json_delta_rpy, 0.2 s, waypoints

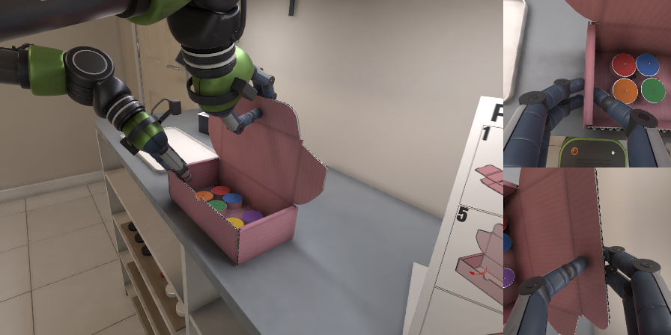R 570 -24 202, 81 34 -48, 51 -1 86, 1, tips 0 -7 142, 12 14 146, -12 8 146. L 493 111 48, 57 -1 -82, -1 -100 1, 4, tips 0 11 145, 12 -10 146, -12 -9 146. Base. Camera 277 -385 313, 56 71 -42, 80 -60 5

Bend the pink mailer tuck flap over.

{"right": {"position": {"x": 9.7, "y": -1.3, "z": -16.6}, "rotation": {"roll": -1.4, "pitch": -12.1, "yaw": -3.4}, "thumb": {"thumb_x": 0.0, "thumb_y": 11.0, "thumb_z": -5.0}, "index": {"index_x": 0.0, "index_y": -17.0, "index_z": -7.0}, "middle": {"middle_x": 0.0, "middle_y": -20.0, "middle_z": -10.0}}, "left": {"position": {"x": 0.1, "y": 0.9, "z": -0.8}, "rotation": {"roll": -0.1, "pitch": 0.8, "yaw": -0.2}, "grip": 0.00, "thumb": {"thumb_x": 0.0, "thumb_y": -20.4, "thumb_z": -11.0}, "index": {"index_x": 0.0, "index_y": 15.7, "index_z": -6.6}, "middle": {"middle_x": 0.0, "middle_y": 16.3, "middle_z": -7.0}}, "base": {"forward": 0.0, "left": 0.1, "turn_left": 0.0}}
